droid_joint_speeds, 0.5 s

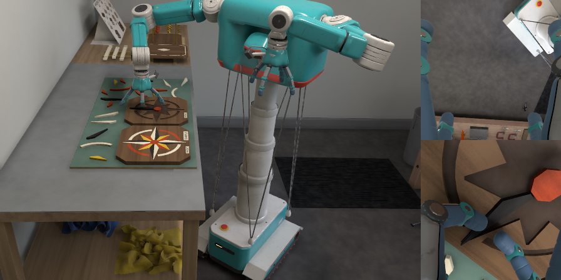R joints 44 71 -61 108 75 -76 1, 397 -374 43, -2 -2 -100, 71 70 -2, 14, tips 0 -14 111, 86 0 116, 0 13 111, -88 0 116. L joints 79 58 -54 113 -81 103 -18, 405 207 293, 0 0 -100, 0 -100 0, 126, tips 0 73 123, 73 0 123, 0 -73 123, -73 0 123. Torso joints 538. Base. Camera 1548 732 793, -73 -47 -50, -57 82 5

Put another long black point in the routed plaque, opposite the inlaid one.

[-0.12, 0.25, 0.09, -0.20, 0.17, 0.15, -0.39, 0.88, 0.000, 0.000, 0.000, 0.012, 0.000, -0.010, 0.000, 0.000, 0.000, -0.011, 0.000, -0.010, 0.00, 0.00, 0.00, 0.00, 0.00, 0.00, 0.00, 0.00, 0.000, 0.000, 0.000, 0.000, 0.000, 0.000, 0.000, 0.000, 0.000, 0.000, 0.000, 0.000, 0.000, 0.000, 0.000, 0.000]
